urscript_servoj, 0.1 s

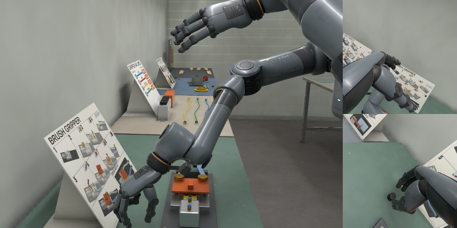R joints 79 14 -98 60 53 -42 70, 684 97 53, -1 -2 -100, 96 29 -1, 34, tips 16 22 123, 26 71 125, 6 72 125, -13 40 67. L joints 77 57 -34 119 -127 89 -54, 540 2 500, 49 -68 -55, -80 -60 4, 96, tips 17 13 122, 29 -106 123, 6 -107 125, -18 -107 121. Torso joints 685. Base. Camera 599 853 505, 0 -97 -23, -100 0 0
servoj([1.3725, 0.2393, -1.7190, 1.0398, 0.9254, -0.7383, 1.2136]) # right
rq_move(166) # right
set_thumb([0.016, 0.022, 0.123]) # right
set_index([0.026, 0.071, 0.125]) # right
set_middle([0.006, 0.072, 0.125]) # right
set_ring([-0.013, 0.040, 0.067]) # right
servoj([1.3398, 1.0001, -0.5852, 2.0725, -2.2148, 1.5463, -0.9441]) # left
rq_move(0) # left
set_thumb([0.017, 0.013, 0.122]) # left
set_index([0.029, -0.106, 0.123]) # left
set_middle([0.006, -0.107, 0.125]) # left
set_ring([-0.018, -0.107, 0.121]) # left
set_torso([0.685])
set_base([0.000, 0.000, 0.0000])

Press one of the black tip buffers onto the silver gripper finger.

servoj([1.3722, 0.2412, -1.7190, 1.0425, 0.9196, -0.7384, 1.2194]) # right
set_thumb([0.017, 0.022, 0.123]) # right
set_base([0.000, 0.000, -0.0005])
